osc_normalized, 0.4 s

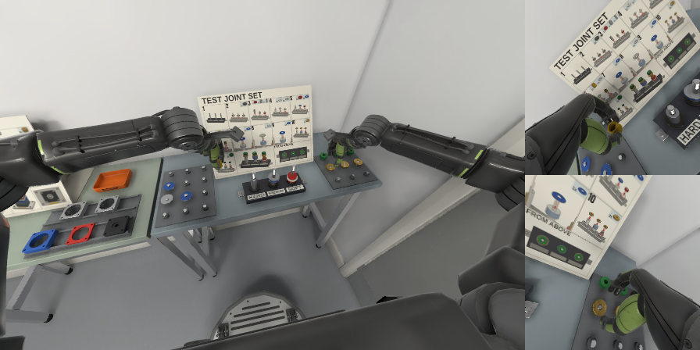R 544 -374 870, 0 -1 -100, 98 -18 0, 46, tips 15 16 124, 23 77 125, 6 78 125, -10 40 66, -21 39 60. L 519 56 941, 0 0 -100, -99 15 0, 16, tips 15 -32 124, 24 -62 125, 6 -62 125, -10 -41 56, -22 -41 51. Base. Head -10 48. Camera 100 -15 1332, 66 -12 -75, -17 -98 0

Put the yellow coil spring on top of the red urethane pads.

[0.001, -0.002, -0.002, 0.000, 0.000, 0.000, 0.03, 0.000, 0.000, 0.000, 0.000, 0.000, 0.000, 0.000, 0.000, 0.000, 0.000, 0.000, 0.000, 0.000, 0.000, 0.000, -0.050, -0.615, 0.027, -0.003, -0.006, -0.304, 0.99, 0.000, 0.000, 0.000, 0.000, 0.000, 0.000, 0.000, 0.000, 0.000, 0.002, -0.011, -0.002, -0.003, -0.008, -0.007, 0.000, 0.000, 0.000, 0.000, 0.000]
